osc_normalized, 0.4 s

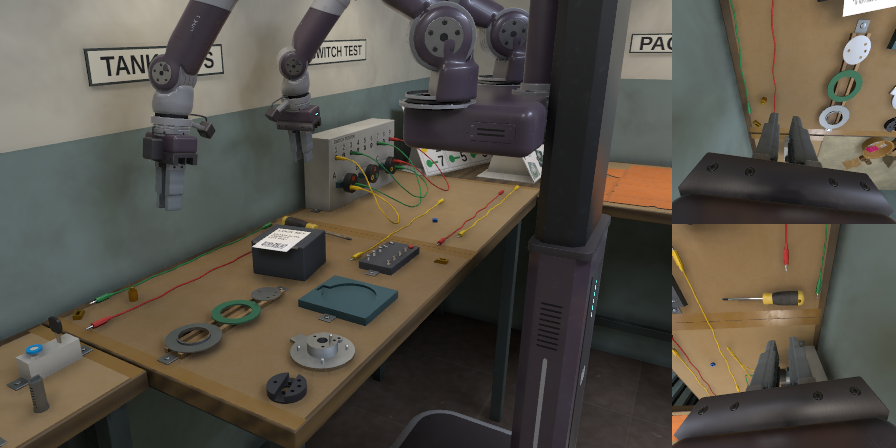R 474 23 189, 3 -18 -98, 99 16 1, 18. L 462 453 187, 2 17 -99, -99 16 1, 18. Base. Camera -309 1099 468, 51 -80 -32, -84 -54 -2

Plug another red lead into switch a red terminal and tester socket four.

[-0.003, 0.004, 0.000, 0.000, 0.000, 0.000, 0.63, 0.000, 0.000, 0.000, 0.000, 0.000, 0.000, 0.63, 0.138, 0.456, 0.002]
